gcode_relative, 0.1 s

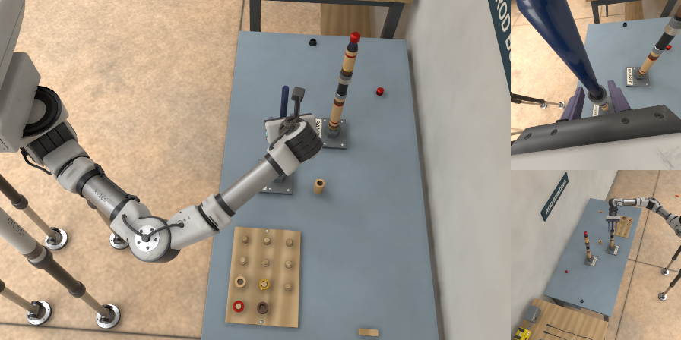R 779 96 298, -14 72 -67, 98 20 1, 44. Base. Camera 725 -598 1267, -1 49 -87, 100 2 0

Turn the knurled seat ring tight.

G91 G1 X-0.1 Y0.4 Z0.1 A-0.2 B0.1 C3.4 S28.5
